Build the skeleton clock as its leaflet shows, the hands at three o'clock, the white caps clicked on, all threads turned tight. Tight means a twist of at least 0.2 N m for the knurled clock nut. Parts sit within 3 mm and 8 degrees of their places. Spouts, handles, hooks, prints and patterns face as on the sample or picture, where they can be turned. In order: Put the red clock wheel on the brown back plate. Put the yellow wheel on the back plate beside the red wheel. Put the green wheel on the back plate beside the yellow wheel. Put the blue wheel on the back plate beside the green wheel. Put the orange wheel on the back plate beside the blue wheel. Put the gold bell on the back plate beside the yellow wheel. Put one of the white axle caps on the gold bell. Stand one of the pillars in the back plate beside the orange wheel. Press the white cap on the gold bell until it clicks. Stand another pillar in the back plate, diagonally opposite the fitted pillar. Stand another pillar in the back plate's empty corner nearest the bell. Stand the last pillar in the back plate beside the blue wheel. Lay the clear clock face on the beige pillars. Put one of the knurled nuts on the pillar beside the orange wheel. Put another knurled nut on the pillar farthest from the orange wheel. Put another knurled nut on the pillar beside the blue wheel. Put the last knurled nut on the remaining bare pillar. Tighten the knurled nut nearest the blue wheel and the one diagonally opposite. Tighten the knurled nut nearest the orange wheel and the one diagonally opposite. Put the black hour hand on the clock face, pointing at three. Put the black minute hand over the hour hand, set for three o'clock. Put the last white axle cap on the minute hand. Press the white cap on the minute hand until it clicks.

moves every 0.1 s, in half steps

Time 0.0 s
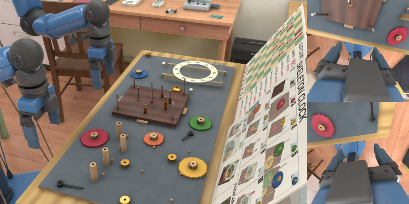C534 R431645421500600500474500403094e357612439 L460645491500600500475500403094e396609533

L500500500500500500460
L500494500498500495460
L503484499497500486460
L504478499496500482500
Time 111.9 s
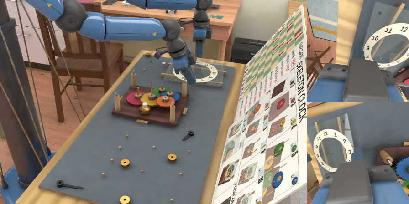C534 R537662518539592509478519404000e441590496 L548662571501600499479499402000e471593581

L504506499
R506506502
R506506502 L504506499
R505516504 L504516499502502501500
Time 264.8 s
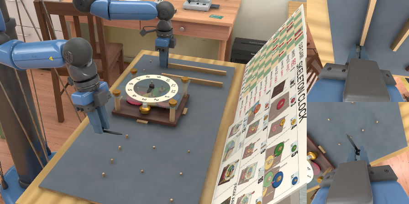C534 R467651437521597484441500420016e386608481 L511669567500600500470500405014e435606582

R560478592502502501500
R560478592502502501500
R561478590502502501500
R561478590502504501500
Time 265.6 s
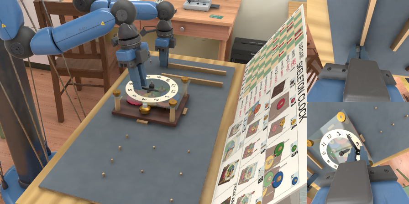C534 R493640477519597484437500422016e407605484 L511669567500600500470500405014e435606582

R552486580
R537504556503502499500
R521518529
R509520512
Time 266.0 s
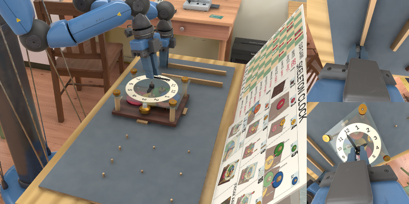C534 R501639490520597484436501424016e416602488 L511669567500600500470500405014e435606582

R504516501500500500500
hold
R504506501
hold
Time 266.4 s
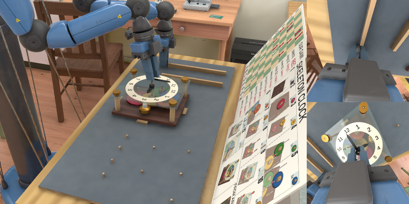C534 R501641490520597484436501424016e415602488 L511669567500600500470500405014e435606582

hold
hold
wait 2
R504506501
hold
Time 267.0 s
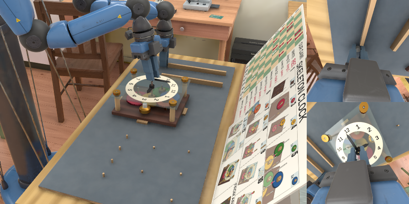C534 R501641490520597484436501424016e415602488 L511669567500600500470500405014e435606582

hold
hold
R504520501
R504534501
R502526501
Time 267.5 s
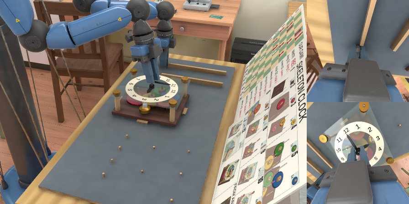C534 R501644490520597484436501424016e415602488 L511669567500600500470500405014e435606582

hold
hold
hold
R504516501
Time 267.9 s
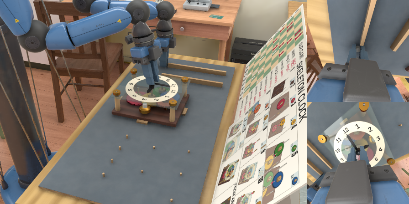C534 R501645490520597484436501424016e414602488 L511669567500600500470500405014e435606582

R504524501
R502520501
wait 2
R502508501
R504504501
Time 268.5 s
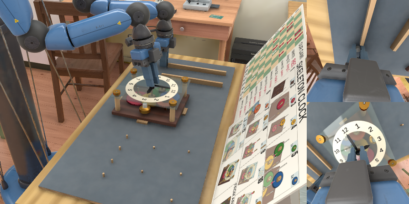C534 R501647490520597484436501424016e414602487 L511669567500600500470500405014e435606582

hold
hold
R504504501500500500510
R504504501500500500508
hold
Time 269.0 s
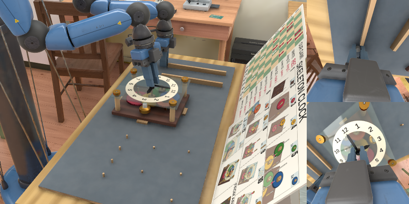C534 R501647490520597484436501423020e414602487 L511669567500600500470500405014e435606582

hold
hold
hold
hold
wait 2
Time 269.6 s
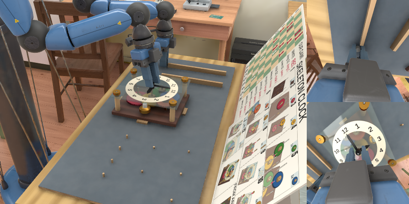C534 R501647490520597484436501424024e414602487 L511669567500600500470500405014e435606582

R502486501499496502500 L501488496500504500500
R495468496499490504500 L501468485500508500500
R470468476501480504500 L498458459500510500500
R444480456502470505500 L493456431500510500500
